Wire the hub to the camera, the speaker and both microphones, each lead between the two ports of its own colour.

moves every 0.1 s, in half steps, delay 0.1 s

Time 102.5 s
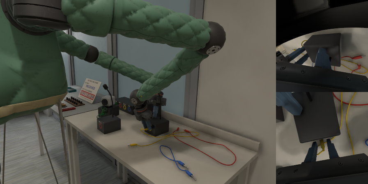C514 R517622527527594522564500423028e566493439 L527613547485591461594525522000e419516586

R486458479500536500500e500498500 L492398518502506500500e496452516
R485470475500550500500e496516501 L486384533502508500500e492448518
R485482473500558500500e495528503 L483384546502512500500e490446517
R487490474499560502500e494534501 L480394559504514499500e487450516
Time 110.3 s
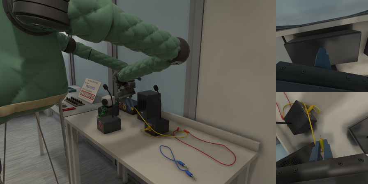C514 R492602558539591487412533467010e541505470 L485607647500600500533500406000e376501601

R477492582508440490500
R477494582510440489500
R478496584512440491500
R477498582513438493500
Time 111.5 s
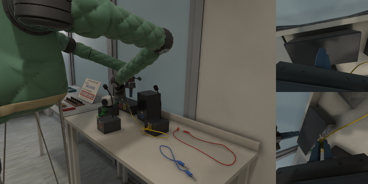C514 R476603611517578560513559420010e527495485 L485607647500600500533500406000e376501601

R468500537512442505500e484520508
R468498529510446508500e480522511
R473496517508458508500e475510517
R479494505506470507500e470492522
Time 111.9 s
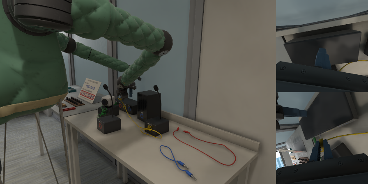C514 R469604620486573567543565437010e526498485 L485608647500600500533500406000e376501601

R486496495503484503500e472488521
Re476492519
hold
hold
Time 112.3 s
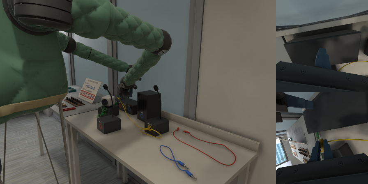C514 R467603622475570566549568446010e525497486 L485608647500600500533500406000e376501601

R495520489498502500500e478530510 L501508498
R496540491e476562504 L503520497500502500500
R496544493500502500500e477574498 L503526497
R498536492e478566495 L502520500
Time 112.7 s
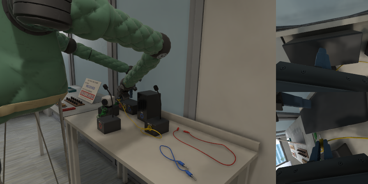C514 R467608622475571566549568445010e524503485 L485610647500600500532500405000e378502600

R498536490e473556501 L501512498
R498536490e471554501 L500506494
R496530493e471556499 L499502494
R498530490e471546501 L499502496
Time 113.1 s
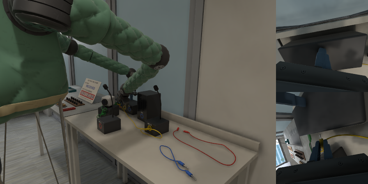C514 R467617622475571566548568445010e523514483 L486614648500600500532500405000e379504600

R498528490e470534505 L500502498
R498524490 L500508498
R496512493 L499516496
L499524496
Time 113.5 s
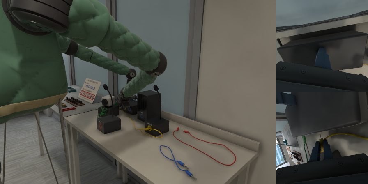C514 R467623622476571566548568445010e520521482 L485615647500600500532500405000e380505600

L499526496
hold
hold
hold
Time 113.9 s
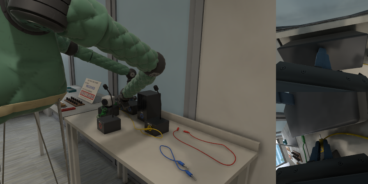C514 R467624622476571566548568445010e519522482 L485615647500600500532500405000e381505599

hold
R501494498
R504494499
R506494500
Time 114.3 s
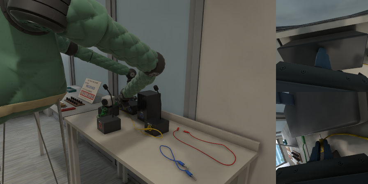C514 R467624622476571566548568445010e519522482 L485615647500600500532500405000e381505599

R507496502
R507496502
R506496500
R509496502
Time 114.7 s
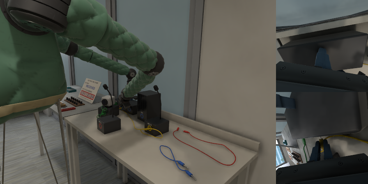C514 R469624624476571566548568445010e518521483 L485615647500600500532500405000e381505599

R509496502
R509496504
R509496504
R512496505
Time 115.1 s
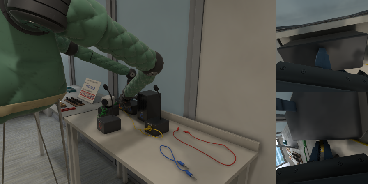C514 R470624625475571566548568445010e517521484 L485615647500600500532500405000e381505599

R512496507
R515496509
R515496509
hold
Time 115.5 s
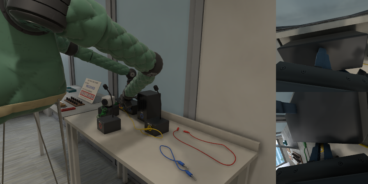C514 R471624625475571565548568445010e517522484 L485615647500600500532500405000e381506599

hold
R504496501
R499496494e494510500
R496496493
